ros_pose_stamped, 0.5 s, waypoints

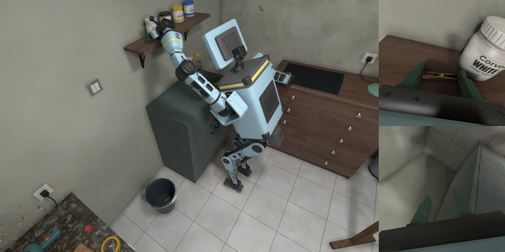R 290 -543 820, 52 -15 -84, -52 73 -45, 46. L 698 167 1447, 87 -1 -49, -2 -100 0, 72. Camera -356 1121 1949, 46 -54 -70, -82 -57 -9
right_pose: {position: {x: 0.2897, y: -0.5433, z: 0.8204}, orientation: {x: -0.330, y: 0.900, z: -0.166, w: 0.230}}
right_gripper: {position: 0.0456}
left_pose: {position: {x: 0.6978, y: 0.1671, z: 1.4472}, orientation: {x: 0.863, y: -0.008, z: 0.505, w: 0.004}}
left_gripper: {position: 0.0718}

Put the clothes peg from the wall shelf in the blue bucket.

right_pose: {position: {x: 0.2889, y: -0.5436, z: 0.8205}, orientation: {x: -0.329, y: 0.901, z: -0.163, w: 0.231}}
left_pose: {position: {x: 0.6644, y: 0.1674, z: 1.4914}, orientation: {x: 0.863, y: -0.012, z: 0.504, w: 0.007}}
left_gripper: {position: 0.0688}
